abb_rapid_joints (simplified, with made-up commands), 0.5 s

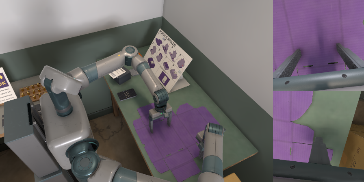R joints 93 46 -98 95 -89 84 -132, 641 -299 40, 0 0 -100, 0 -100 0, 0. L joints 92 17 -100 106 89 -72 -2, 533 -31 16, 0 -14 -99, -100 0 0, 109. Torso joints 609. Base. Camera 118 -611 1118, 27 62 -74, 91 -41 -1
T_ROB_R: MoveAbsJ [92.5,46.2,-97.6,94.5,-88.9,83.8,-132.0], v10, fine, tool0;
T_ROB_R: g_MoveTo 0.0;
T_ROB_L: MoveAbsJ [91.6,17.4,-100.0,105.7,89.0,-72.3,-1.7], v10, fine, tool0;
T_ROB_L: g_MoveTo 109.5;
Set_torso [608.8];
Set_base [0.0,0.0,0.0];

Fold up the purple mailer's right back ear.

T_ROB_R: MoveAbsJ [90.3,46.2,-98.1,94.6,-90.6,81.7,-131.2], v50, fine, tool0;
T_ROB_R: g_MoveTo 0.1;
T_ROB_L: MoveAbsJ [90.6,17.4,-100.5,105.4,88.3,-71.5,-2.0], v20, fine, tool0;
T_ROB_L: g_MoveTo 109.6;
Set_torso [607.7];
